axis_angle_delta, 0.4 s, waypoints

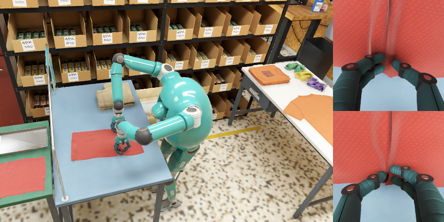R 396 -130 816, 2 0 -100, 100 -4 2, 6, tips 0 -12 144, 12 11 146, -12 11 145. L 411 67 820, 1 1 -100, -100 4 -1, 13, tips 0 15 145, 12 -15 147, -12 -15 146. Base. Camera 689 1308 2279, -31 -69 -65, -94 33 10

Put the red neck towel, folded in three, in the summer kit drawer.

right position: 0.0 0.0 0.0; rotation: -0.07 0.98 -0.21 0.1; gripper: 0.7; thumb: 0.0 0.2 -0.1; index: 0.0 -0.2 0.0; middle: 0.0 -0.1 0.0
left position: 0.0 0.0 0.0; gripper: 1.8; thumb: 0.0 0.6 0.0; index: 0.0 -0.6 0.0; middle: 0.0 -0.6 0.0
base: 0.0 0.0 0.0
